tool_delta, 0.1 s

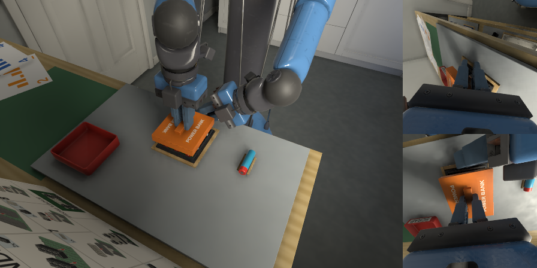R -41 416 409, 0 100 0, 90 0 -44, 15. L -4 464 476, -74 61 27, 51 78 -36, 14. Base. Camera 501, 0 75 66, 100 0 0

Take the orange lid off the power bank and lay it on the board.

R499500500500500500485 L498501501500499500501
